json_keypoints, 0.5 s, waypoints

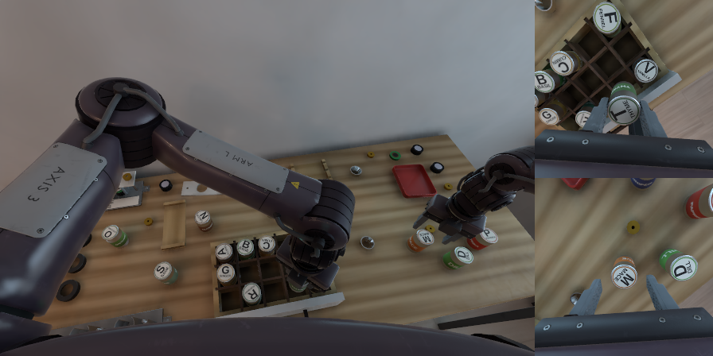R 397 -447 105, 0 0 -100, -57 -82 0, 66. L 271 -78 157, 0 0 -100, -57 -82 0, 45. Base. Head 0 55. Camera 128 -4 747, 57 0 -82, 0 -100 0
{"right": {"points": [396.7, -447.0, 225.0, 421.6, -411.0, 105.2, 372.5, -482.1, 104.8]}, "left": {"points": [271.8, -78.2, 277.1, 253.1, -104.5, 157.1, 289.8, -51.4, 157.0]}, "base": [0.0, 0.0, 0.000], "head": [-0.003, 0.958]}

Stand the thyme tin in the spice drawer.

{"right": {"points": [395.5, -446.3, 210.1, 420.5, -410.5, 90.3, 371.4, -481.6, 89.9]}, "left": {"points": [271.5, -78.0, 259.8, 255.1, -101.0, 139.8, 287.2, -54.5, 139.8]}, "base": [0.1, -0.2, 0.000], "head": [-0.004, 0.956]}
